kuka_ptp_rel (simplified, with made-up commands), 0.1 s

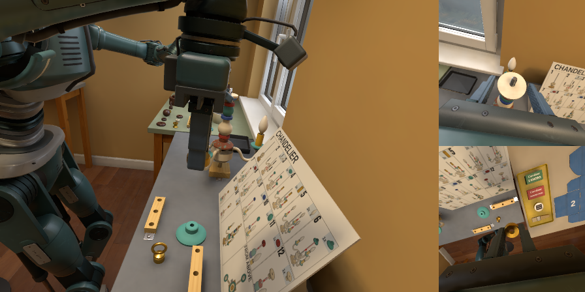R joints 106 85 -87 103 -84 109 -143, 368 -464 345, -1 0 -100, -32 -95 0, 29. L joints 77 28 -79 110 29 -76 -112, 565 24 306, 81 -20 -56, -24 -97 -1, 68. Torso joints 465. Base. Camera 307 -727 483, 29 86 -42, 96 -26 12

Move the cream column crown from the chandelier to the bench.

R: GRIP(0.0)
L: PTP_REL {A1 0.06, A2 -0.13, A3 0.01, A4 -0.38, A5 0.08, A6 0.19, A7 -0.15}
